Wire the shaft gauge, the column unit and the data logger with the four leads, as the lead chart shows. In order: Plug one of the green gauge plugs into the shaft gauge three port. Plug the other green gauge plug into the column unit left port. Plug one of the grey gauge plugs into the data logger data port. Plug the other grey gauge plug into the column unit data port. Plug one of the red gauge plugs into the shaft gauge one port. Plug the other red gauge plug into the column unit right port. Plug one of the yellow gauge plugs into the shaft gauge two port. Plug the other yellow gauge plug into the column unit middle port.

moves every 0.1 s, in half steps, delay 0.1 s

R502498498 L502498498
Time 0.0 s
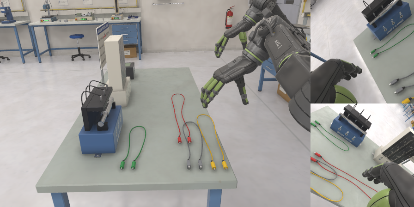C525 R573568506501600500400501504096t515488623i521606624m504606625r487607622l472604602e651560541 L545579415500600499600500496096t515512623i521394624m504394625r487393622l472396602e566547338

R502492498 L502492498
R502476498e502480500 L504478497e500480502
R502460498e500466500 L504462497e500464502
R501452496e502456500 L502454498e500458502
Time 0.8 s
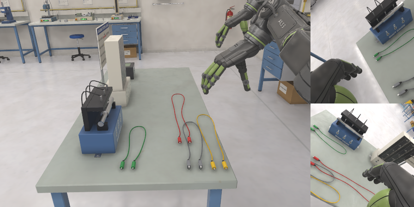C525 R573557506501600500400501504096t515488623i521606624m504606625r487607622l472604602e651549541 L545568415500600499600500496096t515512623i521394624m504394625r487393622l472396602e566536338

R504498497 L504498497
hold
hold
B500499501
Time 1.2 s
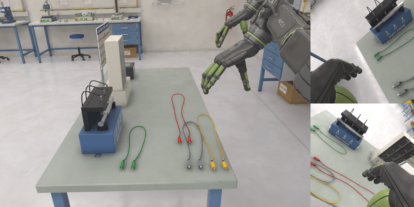C525 R573557506501600500400501504096t515488623i521606624m504606625r487607622l472604602e650549541 L545569415501600499600499496096t515512623i521394624m504394625r487393622l472396602e566536338

B504493508
B512482521
B520470535
B526461545
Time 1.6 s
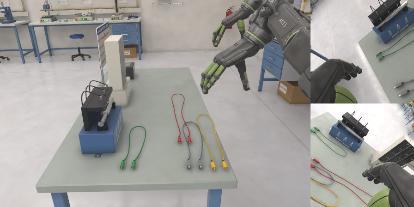C525 R568556506500600501400500500096t515488623i521606624m504606625r487607622l472604602e645549544 L544568413500600500600500500096t515512623i521394624m504394625r487393622l472396602e566536339

B530456551
B530456552
B527460547
B522467538
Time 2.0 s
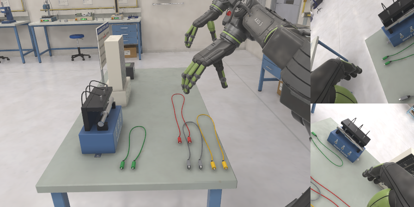C525 R539558514501600500401501485096t515488623i521606624m504606625r487607622l472604602e613549560 L529569419501600499599499515096t515512623i521394624m504394625r487393622l472396602e565536346

B515478526
B506491512
hold
hold
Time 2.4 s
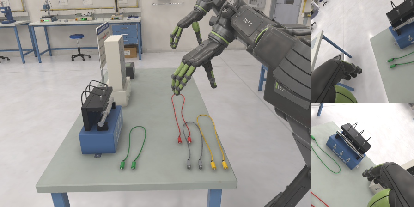C525 R527558513501600501402501478096t515488623i521606624m504606625r487607622l472604602e594548567 L524569418501600499598499522096t515512623i521394624m504394625r487393622l472396602e564536348

hold
hold
hold
hold
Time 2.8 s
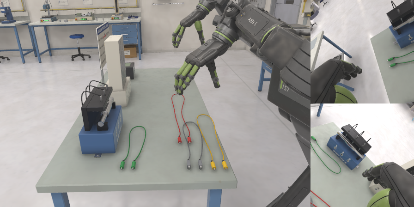C525 R529557513501600501402501478096t515488623i521606624m504606625r487607622l472604602e594549566 L525568417501600499598499521096t515512623i521394624m504394625r487393622l472396602e564536349

hold
hold
R505496495
Ri499500500m500495500r500499500
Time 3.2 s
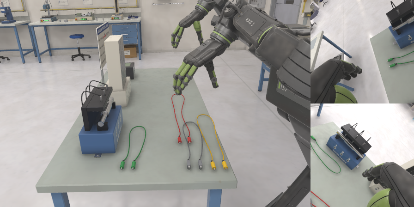C525 R528557513501600501402501478096t515488623i521606624m504606625r487607622l472604602e594549567 L525569417501600499598499521096t515512623i521394624m504394625r487393622l472396602e564536349

R500498500i497500500m500471496r500482501l500495503
Ri496500500m501447477r501452490l503467506
Ri495500500m502449460r502439461l507440489
Rm502471457r502458450l507444459
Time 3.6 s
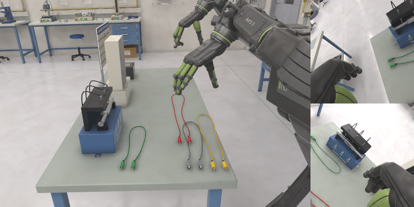C525 R528557513501600501402501478080t515488623i518605624m505561611r488568617l474580609e594549567 L524569418501600499598499521096t515512623i521394624m504394625r487393622l472396602e564536349

Rm501491473l502473455 L504498497
Rm500499490r501498482l501496474
Rm500499497
Rr500500495l500500496
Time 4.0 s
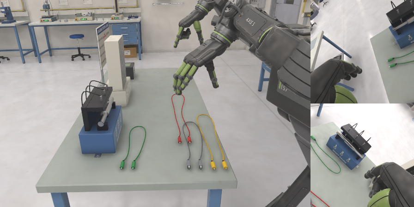C525 R528557513501600501402501478072t515488623i515605624m506544576r490540569l479538564e594549567 L525569418501600499598499521096t515512623i521394624m504394625r487393622l472396602e564536349

Rr500500498l500501497
Rl500501497
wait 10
R504494497t500510501i500484501
R504490497t500512501i500483498
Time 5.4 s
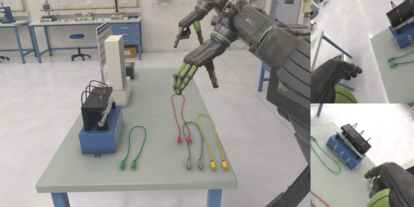C525 R528557513501600501402501478072t515488623i515605624m506543575r490540566l478539560e594549567 L525569418501600499598499521096t515512623i521394624m504394625r487393622l472396602e564536349

R501488496t500513500i500486494
R501490496t500510496i501487483
R502490498t500511490i501489486
R502490498498500500500t500512484i501490491
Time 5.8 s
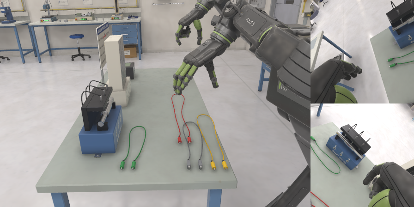C525 R528556513501600501402501478044t515504623i515583617m506543575r490540566l478539560e596546566 L525569418501600499598499521096t515512623i521394624m504394625r487393622l472396602e564536349

Rt501510486i501490498
R504496497t501512492i501495500
Rt501510497i501495500
Rt500503500i501495499m500500499r500500499
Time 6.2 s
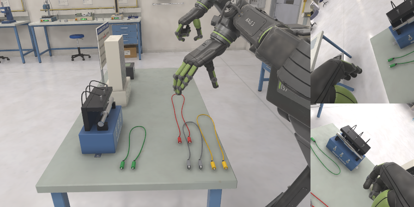C525 R528555513501600500402501478023t516518607i517570608m506543575r490540566l478539560e596545566 L524569418501600499598499521096t515512623i521394624m504394625r487393622l472396602e564536349

Rt500509497i502486494m500500497r500501498l501500498
Rt501500500i499500500m500501500r500501500l501500500
R504496497t501501500i500502501m500500501r500500501
R506494497i499506503
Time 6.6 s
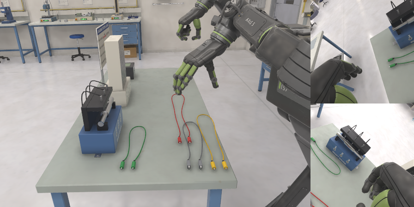C525 R528555513501600500402501478010t517527605i518561605m506543573r490540565l479539559e596545566 L525569418501600499598499521096t515512623i521394624m504394625r487393622l472396602e564536349

hold
hold
hold
R502498498i500501500
R496504499498502500500
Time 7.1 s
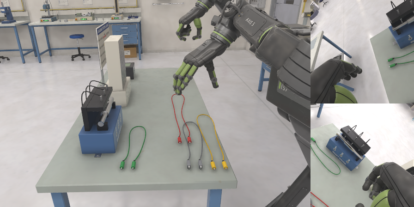C525 R528554512501600500402501478014t517526606i517567608m506543574r490540566l479539560e597544566 L525569418501600499598499521096t515512623i521394624m504394625r487393622l472396602e564536349

R482512501494506501500
R466522504488510502500
R452534504484514501500
R439546500482516501500
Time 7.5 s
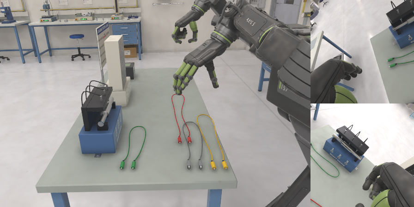C525 R523558513500600493401499484015t517526606i517568608m506543574r490540566l479539560e594548566 L525569418501600499598499521096t515512623i521394624m504394625r487393622l472396602e564536349

R428560492480518501500
R420572483478520500500e450564492
R416584469478520500500e444574481
R413592451480520501500e436578470
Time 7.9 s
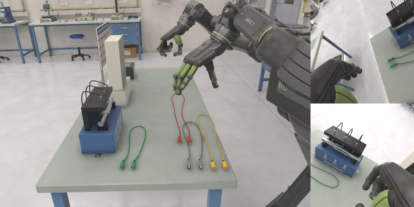C525 R506573511499597478400498498015t517526606i517568608m506543574r490540566l479539560e584562565 L524569418501600499598499521096t515512623i521394624m504394625r487393622l472396602e564536349

R414600431482518501500e433578460
R421600412484514501500e431576451
R432598394488508502500e431574440
R443592378491504506500e434566434
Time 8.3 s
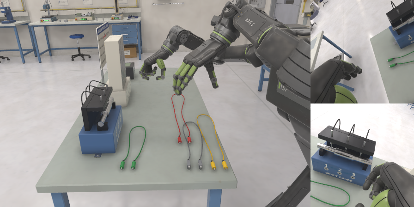C525 R488595495496594465400499509015t517526606i517568608m506543574r490540566l479539560e570579557 L524569418501600499598499521096t515512623i521394624m504394625r487393622l472396602e564536349

R456582365491502510500e440558429
R471570361493498509500e445552426 L504498499
R483556361496494511500e451542425
R494544367496492513500e458534428
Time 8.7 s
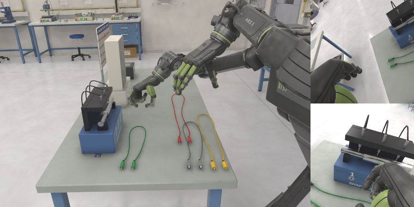C525 R479613466492591460400495509015t517526606i517568608m506543574r490540566l479539560e556592541 L524569418501600499598499521096t515512623i521394624m504394625r487393622l472396602e564536349

R505534380496490513500e465524437
R509524397496490511500e473518446
R511514419497492509500e480514455
R511506443499494508500e487510468
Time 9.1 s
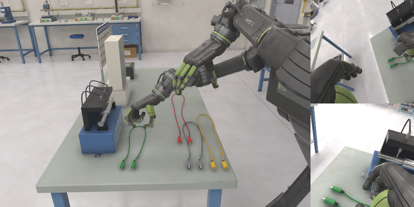C525 R479620442488589457401487502015t517526606i517568608m506543574r490540566l479539560e548597528 L524569418501600499598499521096t515512623i521394624m504394625r487393622l472396602e564536349

R507502468e493504483
R504500489
hold
hold
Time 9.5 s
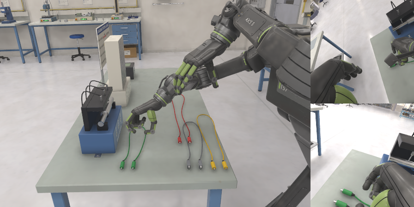C525 R480621436486589456401484500015t517526606i517568608m506543574r490540566l479539560e546598523 L525569418501600499598499521096t515512623i521394624m504394625r487393622l472396602e564535349

hold
hold
R502500500
R496514499
R486532498
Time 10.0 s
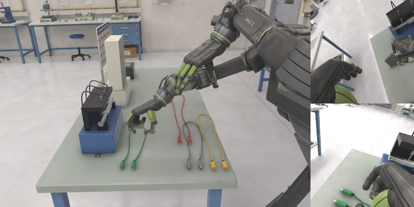C525 R479622436486589456401484500015t517526606i517568608m506543574r490540566l479539560e546598523 L524569418501600499598499521096t515512623i521394624m504394625r487393622l472396602e564535349

R477554498498500500500
R471568499
R475562498
R482542499
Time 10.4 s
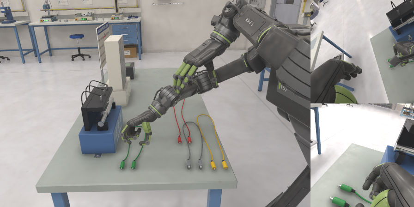C525 R474634436487589456401485500015t517526606i517568608m506543574r490540566l479539560e547602521 L524569418501600499598499521096t515512623i521394624m504394625r487393622l472396602e564535349

R493520497
hold
R502496500
hold
hold
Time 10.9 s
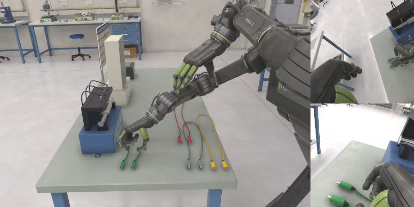C525 R472639436486589456401484500015t517526606i517568608m506543574r490540566l479539560e548604519 L525569418501600499598499521096t515512623i521394624m504394625r487393622l472396602e564535349

hold
hold
R500496500
hold
R502498500
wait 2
R506498489
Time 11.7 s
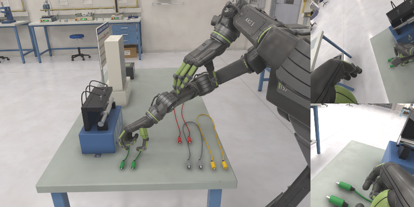C525 R472639436486589456401484500015t517526606i517568608m506543574r490540566l479539560e548604519 L524569418501600499598499521096t515512623i521394624m504394625r487393622l472396602e564535349

R511500478
R516504463
R519510454502502500500e493510467
R514516461
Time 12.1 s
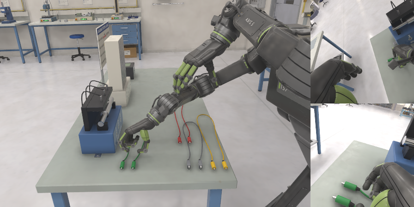C525 R473639432486588456401484500015t517526606i517568608m506543574r490540566l479539560e548606516 L524569418501600499598499521096t515512623i521394624m504394625r487393622l472396602e564535349

R508518472
R504520485
R503516495
R504508497
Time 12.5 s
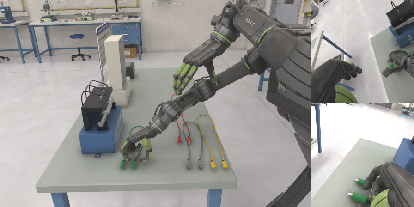C525 R475644425486589457401485501015t517526606i517568608m506543574r490540566l479539560e547608511 L524569417501600499598499521096t515512623i521394624m504394625r487393622l472396602e564535349

R502502500
R502500500
hold
hold
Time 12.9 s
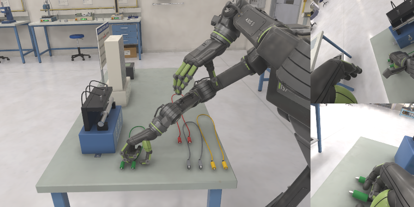C525 R475645425486589456401485500015t517526606i517568608m506543574r490540566l479539560e548609511 L525569418501600499598499521096t515512623i521394624m504394625r487393622l472396602e564535349

hold
Rt500505500i500495500
R502500500500500498500
R500500500499500494500i500495500
R500500498500500488500i501495500
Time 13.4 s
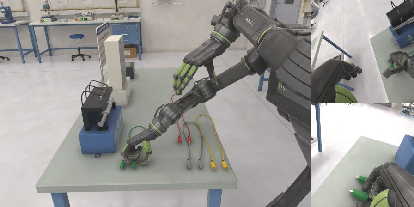C525 R475646425487589456401486500008t517530606i518564608m506543574r490540566l479539560e548609511 L525569418501600499598499521096t515512623i521394624m504394625r487393622l472396602e564535349

R500500498501500482500t500501500i501495500
R500498498501500480500t500502500i501495499
R500498500500500486500t500503500i500495500
Rt500504500i500495500
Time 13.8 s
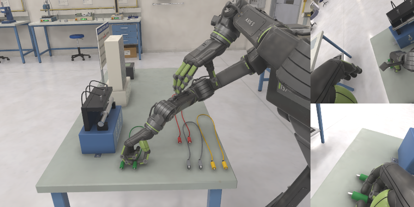C525 R475646425498590456400499501003t517532606i519558608m506543574r490540566l479539560e545606509 L524569418501600499598499521096t515512623i521394624m504394625r487393622l472396602e564535349

Rt500499500i500499500
Rt501502498i501497497m500500499r500500499l500500499
Rt501505497i502494496m500500497r500500497l500500497
Rt501508496i502493495
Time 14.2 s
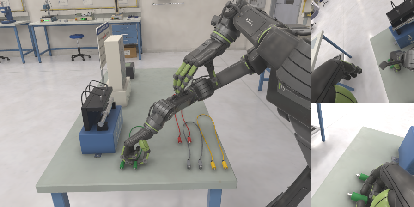C525 R475646425499590456400500501002t518533606i519557608m506543573r490540566l479539559e545606508 L525569418501600499598499521096t515512623i521394624m504394625r487393622l472396602e564535349

Rm500500497r500500497l501500497
Rt500508496i500491495m500500497r500500497
Rm500500497r500500497l500500498
R504494497m500500497r500500497l500500498
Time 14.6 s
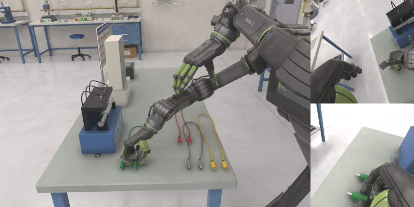C525 R475646425499590456400500501002t518533607i518557608m506543569r490540562l479540555e545606508 L524569418501600499598499521096t515512623i521394624m504394625r487393622l472396602e564535349

R505492495
R512492488i502491495m500500497r500501497l500501498
R519492481
R526496473m500500497l500501498
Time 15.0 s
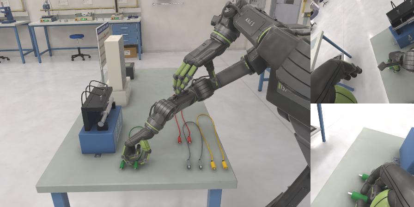C525 R476645424499590456400500501002t518533607i518557608m506543566r490540558l479540553e545606508 L524569418501600499598499521096t515512623i521394624m504394625r487393622l472396602e564535349

R529502469m500501498r499501499
R528510471500500498500
R521512478
R512512488m500501499r500501499l500501499
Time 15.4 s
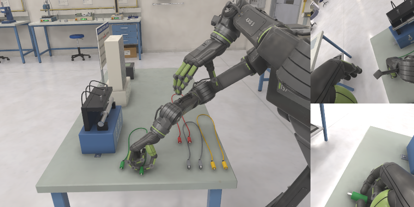C525 R481646417500590456400500501002t518533607i519557608m506544563r490541557l478541552e545608505 L525569417501600499598499521096t515512623i521394624m504394625r487393622l472396602e564535349

R509512494
R506508497t500503499i500496498
Rt500499501i500500501m500499501r500499501l500499501
Rt500497501i500503500
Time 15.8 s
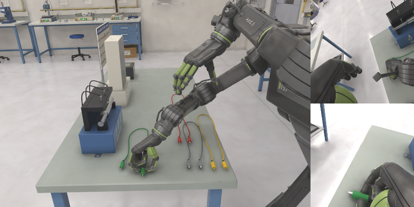C525 R482647416500590456400500501002t518534606i518557608m506545563r490542556l478542551e546609504 L525569418501600499598499521096t515512623i521394624m504394625r487393622l472396602e564535349

R504508499t500494502i500505500
Rt500492502i499508500m500500503r500500502l501499502
Rt499492502i498508500m500500506r500500504l501499504
Rt499493500i499507500m500500506l500499503
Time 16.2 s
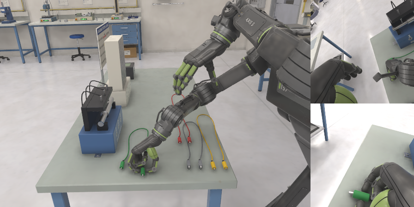C525 R483648416500590456400500501010t519529606i518564607m506544565r490541558l478540553e546609503 L524569418501600499598499521096t515512623i521394624m504394625r487393622l472396602e564536349

Rt498495500i499504500m500500506r500501504l500500502
Rt498498500m500500505r500499505l501499505
R502502502t499503500i500497500m500500503l501499503
Rt500507499i501493499m500500498r500500499l501500500
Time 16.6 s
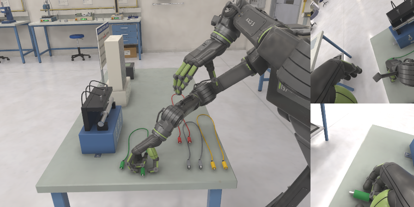C525 R483648416500590456400500501015t518525606i517568607m506544573r490540564l479539558e546609503 L525569417501600499598499521096t515512623i521394624m504394625r487393622l472396602e564536349

R502504502t500508498i501492498m500500497r500500497l501500497
Rt500507498i501494498m500500497r500500497
Ri501496499m500500497r500500497l501500498
Rt500500501i500500501m500500497r500500497l500500498
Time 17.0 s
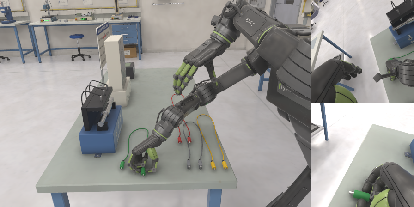C525 R483648416500590456400500501003t518534604i518560605m506544570r490540562l479539556e546610503 L524569417501600499598499521096t515512623i521394624m504394625r487393622l472396602e564536349

Rt499496502i499503502m500500497l500500498
Rm500500499r500501499l500501499
Rt500499501i500501501m500500502r500501501l500501501
R502504502t500504499i501496499m500500501l500501501
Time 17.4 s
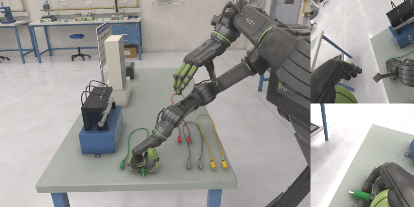C525 R483648416500590456400500501006t518532605i518561606m506544567r490540560l479540554e546610503 L525569418501600499598499521096t515512623i521394624m504394625r487393622l472396602e564535349

Rt500507498i501494498m500501499r499501499l500501499
R502500502m500500497r499501497
Rt500506499i500495499m500500497l500501498
Rm500500497r500501498l500501498
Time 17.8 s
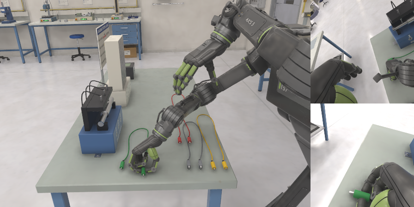C525 R483648416500590456400500500002t518535604i519559606m506544566r490541559l478541553e546610503 L525569417501600499598499521096t515512623i521394624m504394625r487393622l472396602e564535349

R502498502i501494498m500501498r500501498
Rt500506498
hold
Ri501494498m500500499r500501499l500500499
hold
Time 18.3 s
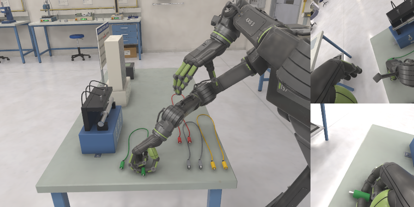C525 R483648416500590456400500501002t518535605i518559606m506545563r490542557l478542551e546610504 L524569417501600499598499521096t515512623i521394624m504394625r487393622l472396602e564535349

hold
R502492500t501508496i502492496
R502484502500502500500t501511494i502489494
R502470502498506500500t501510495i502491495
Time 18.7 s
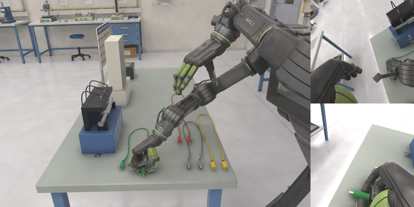C525 R483648416500590456400501501001t518535605i519559607m506545562r490543556l478542551e546609504 L525569417501600499598499521096t515512623i521394624m504394625r487393622l472396602e564535349

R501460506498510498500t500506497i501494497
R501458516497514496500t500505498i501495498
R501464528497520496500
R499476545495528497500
